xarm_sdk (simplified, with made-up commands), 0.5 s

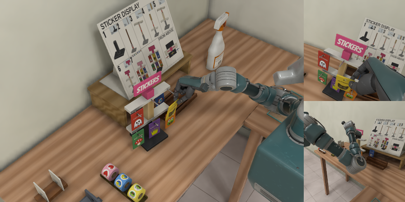R 520 -46 268, 22 36 -91, 97 0 23, 0, tips 15 38 125, 17 53 126, 6 43 69, -10 41 61, -22 40 55. Base. Camera -74 661 1209, 50 -48 -72, -70 -72 -1
arm.set_servo_cartesian([519.5, -45.7, 267.9, 165.6, -20.5, 95.1])
arm.set_gripper_position(0)
arm.move_thumb(15.3, 38.0, 124.6)
arm.move_index(16.6, 53.4, 126.0)
arm.move_middle(6.2, 43.3, 68.6)
arm.move_ring(-9.7, 41.0, 61.0)
arm.move_little(-21.6, 39.6, 55.5)
base.move(0.0, 0.0, 0.0)

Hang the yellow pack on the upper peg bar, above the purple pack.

arm.set_servo_cartesian([541.1, -5.1, 265.3, 162.2, -18.7, 93.6])
arm.move_thumb(16.1, 42.8, 123.3)
arm.move_index(17.4, 48.4, 124.4)
arm.move_middle(6.2, 43.3, 69.0)
arm.move_ring(-9.8, 41.2, 61.2)
arm.move_little(-21.2, 39.5, 56.2)
base.move(0.0, 0.1, 0.0)
